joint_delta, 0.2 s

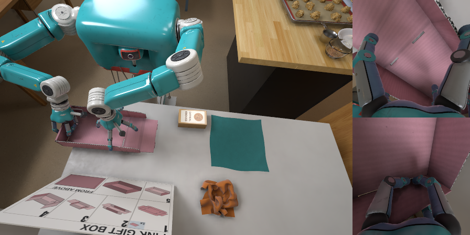R joints 74 59 -68 123 54 -85 124, 496 -208 779, 49 -4 -87, 63 -68 39, 12, tips 0 -12 121, 12 0 122, 0 13 122, -13 0 123. L joints 114 28 -99 87 -67 70 78, 456 10 806, -1 1 -100, 100 4 -1, 126, tips 0 96 106, 81 0 117, 0 -96 108, -82 0 117. Torso joints 278. Base. Camera 726 267 1488, -47 -1 -88, -13 99 5

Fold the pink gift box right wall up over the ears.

R500506509494520509485488t500505498i488500493m500489494r514500492 L499498496504492494505500t500497502i500500500m500504502r500500500 B500500500
